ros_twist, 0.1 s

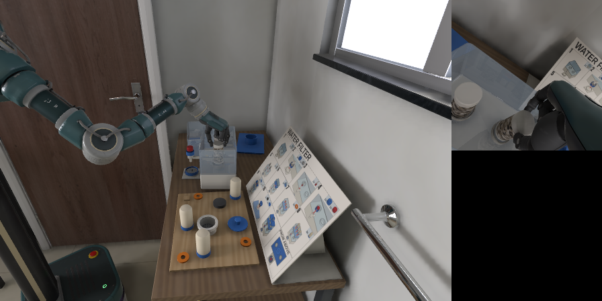R 639 -333 176, 1 1 -100, 80 -60 0, 20, tips 15 23 124, 15 71 125, 7 45 63, -10 43 56, -22 42 50. Base. Camera 138 -1043 628, 53 70 -49, 80 -60 0

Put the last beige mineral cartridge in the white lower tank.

twist: {linear: {x: -0.006, y: 0.002, z: -0.021}, angular: {x: 0.00, y: 0.00, z: 0.00}}
gripper: {position: 0.005}
thumb: {thumb_x: 0.000, thumb_y: 0.000, thumb_z: 0.000}
index: {index_x: 0.000, index_y: 0.000, index_z: 0.000}
middle: {middle_x: 0.000, middle_y: 0.000, middle_z: 0.000}
ring: {ring_x: 0.000, ring_y: 0.000, ring_z: 0.000}
little: {little_x: 0.000, little_y: 0.000, little_z: 0.000}
cmd_vel: {linear: {x: 0.000, y: 0.000}, angular: {z: 0.00}}
